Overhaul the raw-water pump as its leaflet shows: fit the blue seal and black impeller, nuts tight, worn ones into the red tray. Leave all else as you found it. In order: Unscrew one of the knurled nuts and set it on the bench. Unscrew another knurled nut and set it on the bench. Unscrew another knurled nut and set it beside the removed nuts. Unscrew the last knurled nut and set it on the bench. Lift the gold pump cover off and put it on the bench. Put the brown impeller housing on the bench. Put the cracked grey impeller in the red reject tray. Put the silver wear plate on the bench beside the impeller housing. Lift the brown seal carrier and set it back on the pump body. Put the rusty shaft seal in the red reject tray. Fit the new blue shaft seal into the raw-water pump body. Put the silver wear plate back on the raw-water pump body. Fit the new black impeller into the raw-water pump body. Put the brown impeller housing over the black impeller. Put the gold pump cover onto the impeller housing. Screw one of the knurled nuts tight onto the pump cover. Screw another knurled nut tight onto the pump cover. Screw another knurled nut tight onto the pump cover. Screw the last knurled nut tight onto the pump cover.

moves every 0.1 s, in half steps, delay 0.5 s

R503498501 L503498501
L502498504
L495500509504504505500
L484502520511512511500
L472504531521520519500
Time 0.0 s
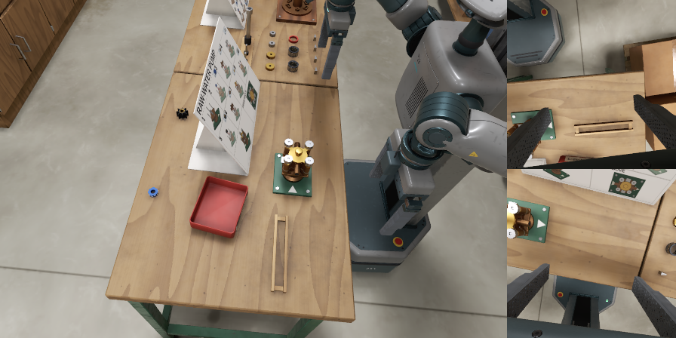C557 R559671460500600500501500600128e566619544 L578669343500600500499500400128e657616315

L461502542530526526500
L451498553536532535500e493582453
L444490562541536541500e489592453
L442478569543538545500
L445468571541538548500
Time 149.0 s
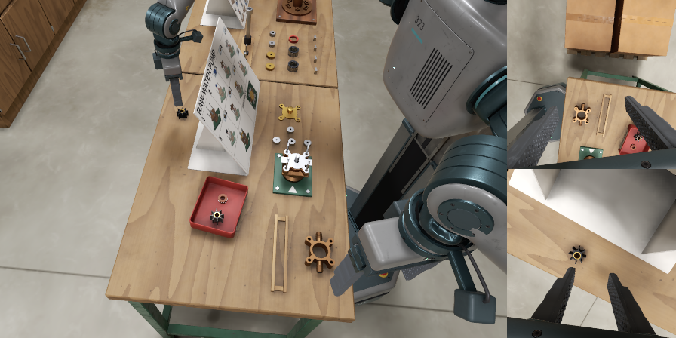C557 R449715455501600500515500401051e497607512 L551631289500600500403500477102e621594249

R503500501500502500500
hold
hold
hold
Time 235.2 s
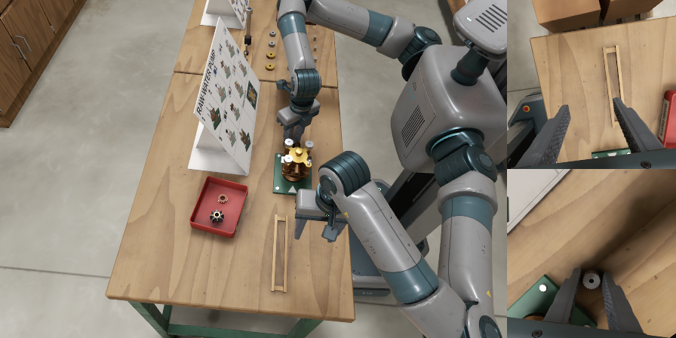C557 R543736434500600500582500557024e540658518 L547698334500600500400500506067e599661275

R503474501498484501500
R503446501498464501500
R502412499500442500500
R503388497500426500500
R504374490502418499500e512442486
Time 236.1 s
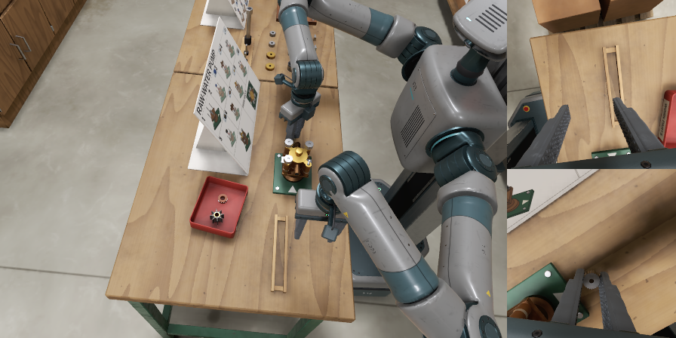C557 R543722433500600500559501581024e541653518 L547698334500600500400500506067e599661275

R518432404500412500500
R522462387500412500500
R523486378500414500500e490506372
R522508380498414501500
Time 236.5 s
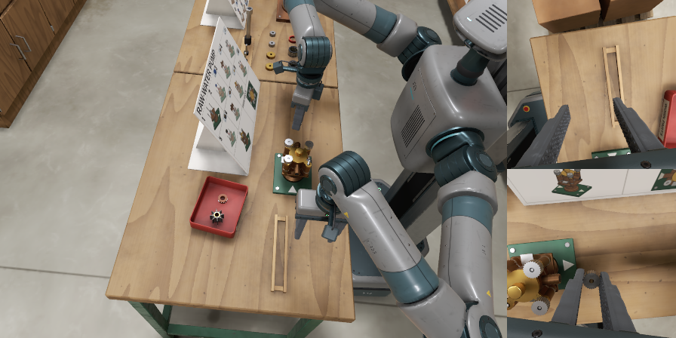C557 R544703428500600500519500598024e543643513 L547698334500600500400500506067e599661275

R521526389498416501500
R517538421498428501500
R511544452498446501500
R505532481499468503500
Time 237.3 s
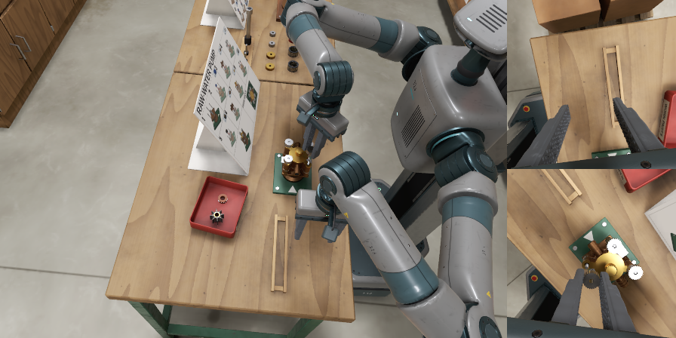C557 R550701395501600501430500571024e540647479 L546698334500600500400500506067e599661276

R503500503
R505504502
R505510502
R503514503
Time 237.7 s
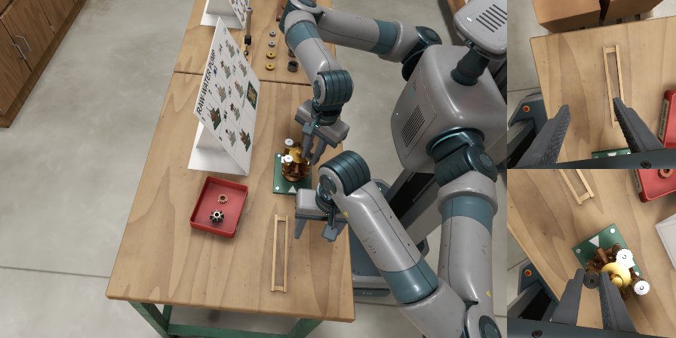C557 R550703395500600500427500568024e540649478 L547698334500600500400500506067e599661276

R503516501
R503514501
R503514501
R503514501
hold
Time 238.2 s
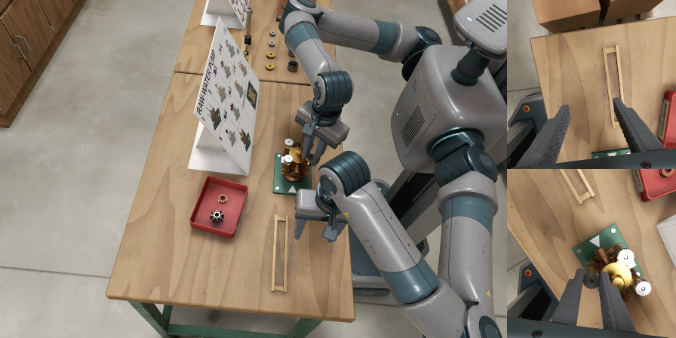C557 R550705395500600500427500568024e540650478 L547698334500600500400500506067e599661276

hold
hold
R503502501500546500500
R503502501500592500500
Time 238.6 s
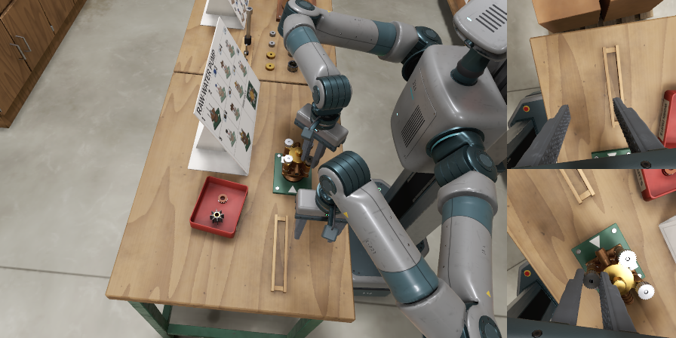C557 R550707395500600500427500568024e539652478 L546698334500600500400500506067e599661276

R503502501498628501500e509468505
R503502501498640501500
R503502501500646500500
R503502501500646500500
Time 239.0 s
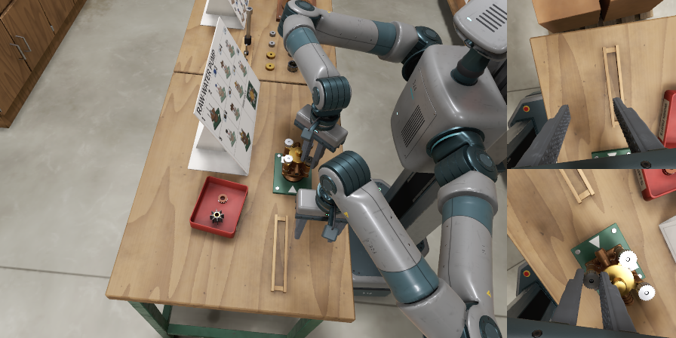C557 R550707395500600500431500572024e539651478 L546698334500600500400500506067e599661276

R503502501500646500500
R503502501500638500510e515460500
R503502501500600500503
R504500498500556500500
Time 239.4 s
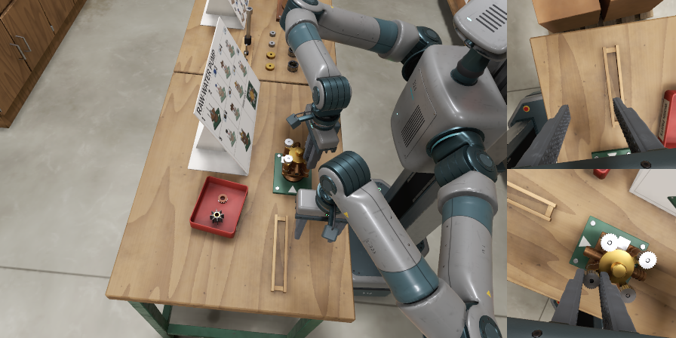C557 R550707395500600500509500600024e541646479 L547698334500600500400500506067e599661276

R508498484
R516498470
R523498477
R523498499
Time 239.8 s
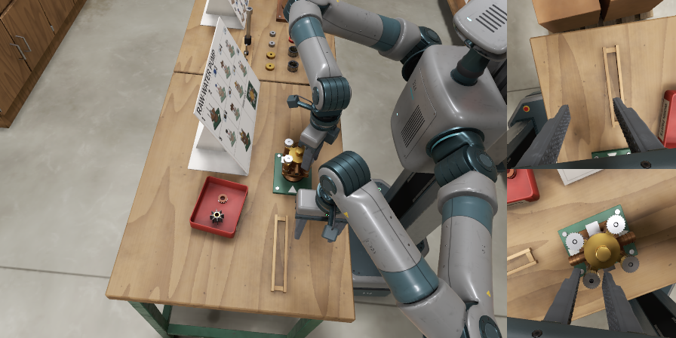C557 R550708394500600500572500570027e543639479 L547698334500600500400500506067e599661276

R496498536
R467498561
R452498552
R465498521500500500500
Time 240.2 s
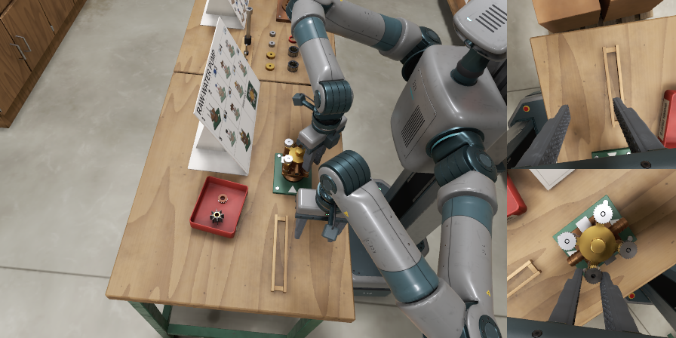C557 R553708391500600500575499566027e544638476 L547698334500600500400500506067e599661276

R502498473
R536498442
R551498451
R538498482
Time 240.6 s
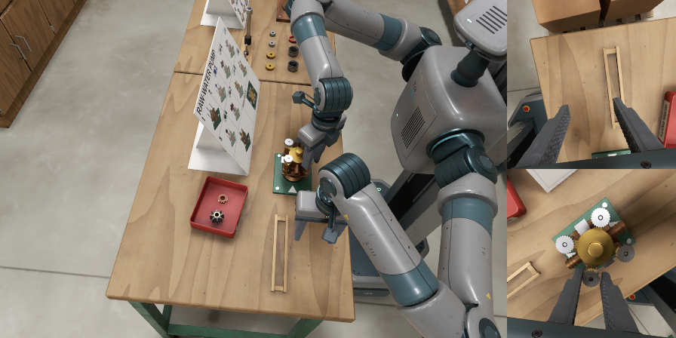C557 R548708398500600500575500566027e543639482 L546698334500600500400500506067e599661276

R502500530
R468498563
R452498552
R465498521
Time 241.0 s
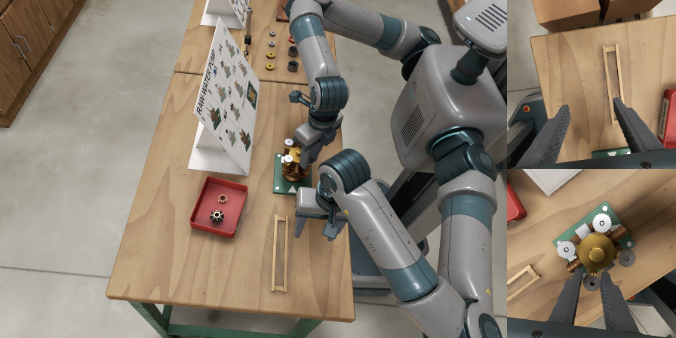C557 R553708391500600500575500566027e544639476 L547698334500600500400500506067e599661276

R502498473e504498464
R536498442
R551498451
R540498481
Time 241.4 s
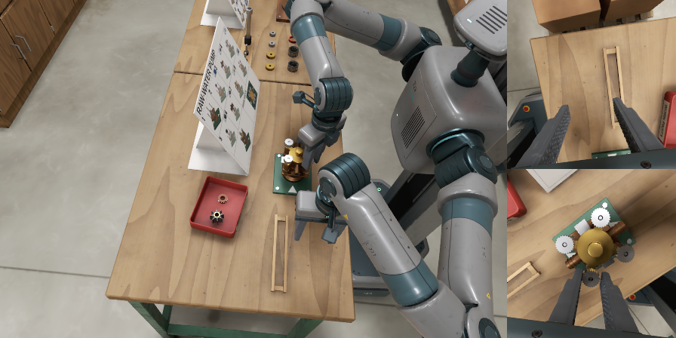C557 R549708397500600499575501566027e543639483 L546698334500600500400500506067e599661276

R502498530
R468498563
R452498552
R465498521
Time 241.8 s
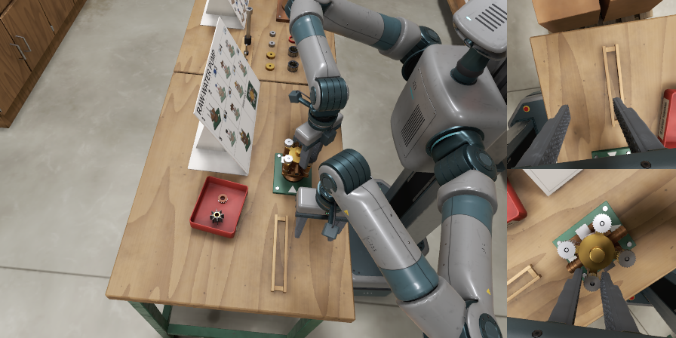C557 R552708392500600501575499566027e544638476 L547697334500600500400500506067e599661276

R504498472
R536498442
R551498451
R538498482
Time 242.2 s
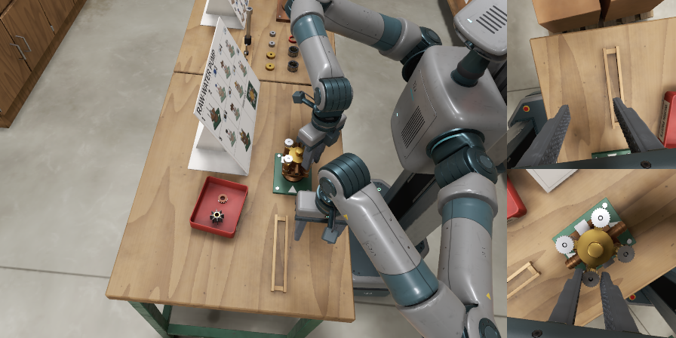C557 R548708397500600499575501566028e543639483 L546698334500600500400500506067e599661276

R502498530
R468498563
R454498551
R465500521
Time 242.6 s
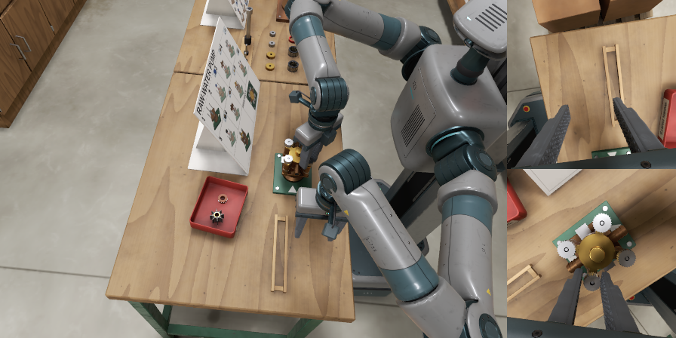C557 R552708392500600501575499566027e544639476 L547697334500600500400500506067e599661276

R504498472
R536498442e512490434
R551498451
R538500482
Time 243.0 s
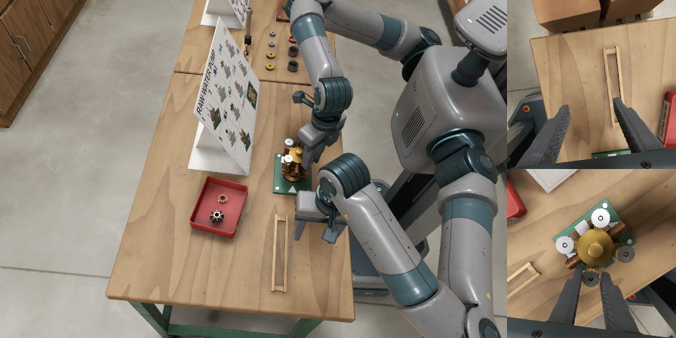C557 R548708398500600499575500566027e543639483 L546698334500600500400500506067e599661276

R502498530
R467498561
R452496552
R465498521
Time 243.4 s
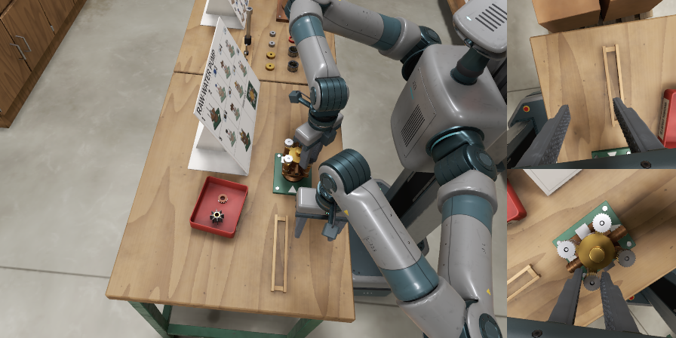C557 R552708392500600501575499566028e544639476 L547697334500600500400500506067e599661276

R502498473
R536498442
R551498451
R540498481
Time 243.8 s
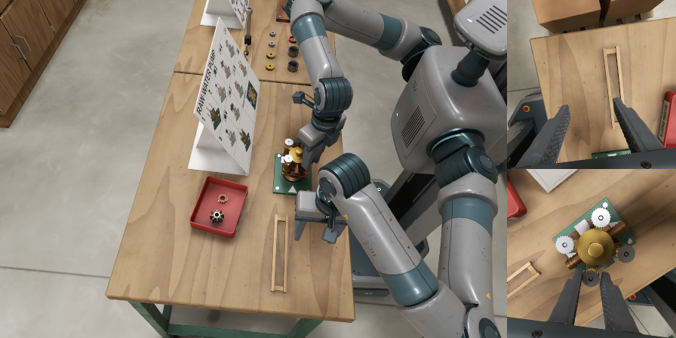C557 R548708398500600499575500566027e543639483 L546698334500600500400500506067e599661276

R502498530
R469498561
R452498552
R465498521
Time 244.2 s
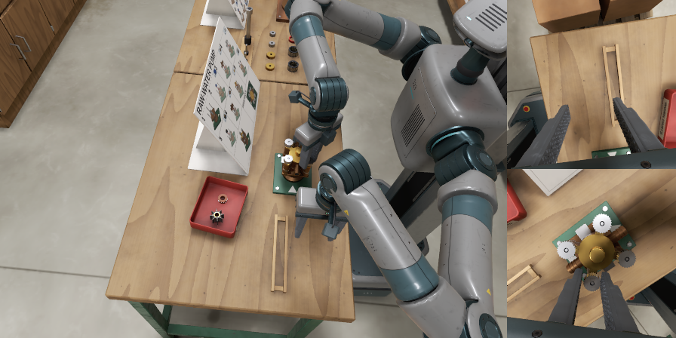C557 R552708392500600501575500566027e544639476 L547698334500600500400500506067e599661276

R503498475
R536498442
R551500451
R538498482
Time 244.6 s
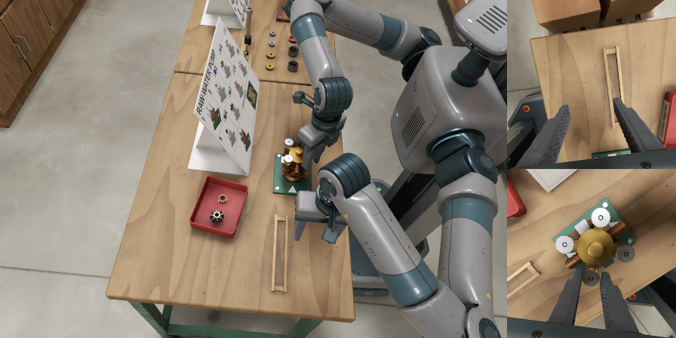C557 R548708398500600499575501566027e542639483 L546698334500600500400500506067e599661276

R502498530e498494531
R467498561
R452498552
R462500524
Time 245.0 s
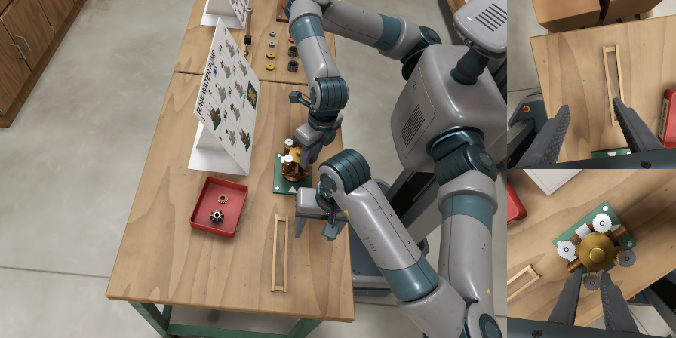C557 R553708392500600500575500566027e544639476 L547698334500600500400500506067e599661276

R499498477
R536498442
R553498450
R547498472
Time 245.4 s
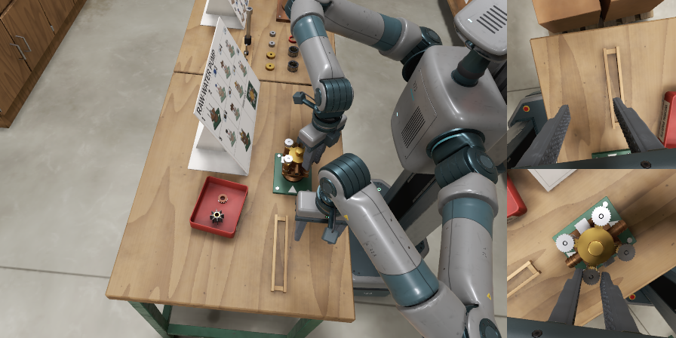C557 R549708396500600499575501566027e543639482 L547698333500600500400500506067e599661275

R509498522
R469498561
R451498553
R458500530
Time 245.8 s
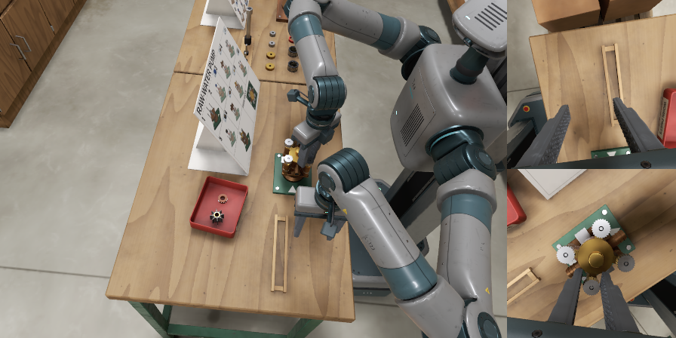C557 R551708394500600501575499566027e544639477 L546697335500600500400500507067e599661276

R492500497
R520498476
R529498477
hold
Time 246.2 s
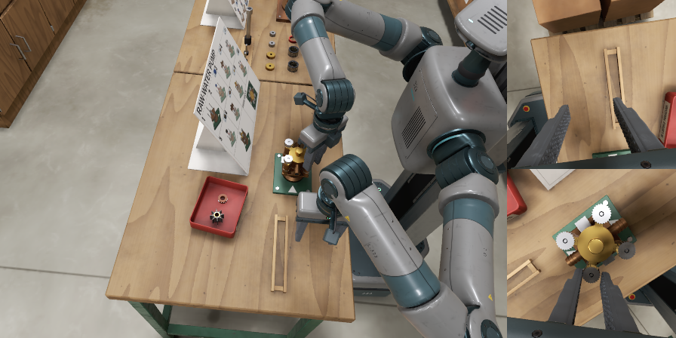C557 R548708397500600500575500566027e543639482 L547698334500600500400500506067e599661275

R509498496
hold
hold
hold
